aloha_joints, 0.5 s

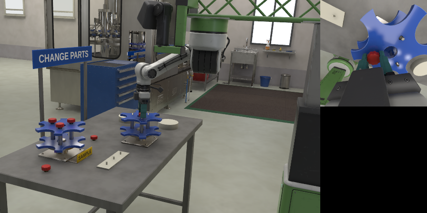R joints 84 99 -116 130 81 -64 10, 680 -222 162, 0 0 -100, 58 -81 0, 33. Torso joints 538. Base. Camera 60 1253 604, 33 -91 -24, -94 -35 5
[1.462, 1.735, -2.019, 2.266, 1.407, -1.125, 0.179, 0.35, 0.538, 0.000, 0.000, 0.000]

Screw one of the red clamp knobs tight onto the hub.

[1.489, 1.657, -1.970, 2.260, 1.381, -1.210, 1.291, 0.01, 0.539, 0.000, 0.000, 0.000]
